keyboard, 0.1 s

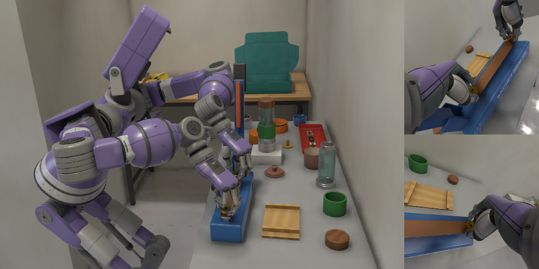R 26 585 954, 0 100 0, 74 0 -68, 19, tips 15 29 124, 24 63 125, 6 63 126, -10 41 60. L 69 586 1150, 0 100 1, -78 -1 63, 19, tips 16 -30 125, 24 -64 125, 6 -64 125, -10 -41 57. Base. Camera 682, -2 37 93, 100 6 0

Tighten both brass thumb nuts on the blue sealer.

R> x15 ring 0 0 -1 L> e1 x15 index 0 1 0
